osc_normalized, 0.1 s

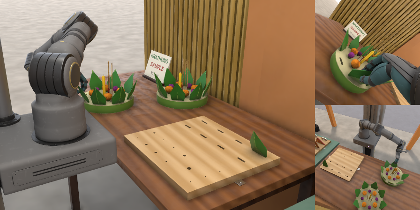R 266 475 63, 37 1 -93, 93 -5 37, 9, tips 12 27 105, 18 48 106, 3 50 105. Base. Camera -132 -814 507, 48 80 -36, 86 -51 0

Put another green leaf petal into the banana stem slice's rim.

[0.000, 0.000, 0.000, 0.000, 0.000, 0.000, 0.51, 0.000, 0.000, 0.000, 0.000, 0.011, -0.006, 0.000, 0.000, 0.000, 0.000, 0.000, 0.000]
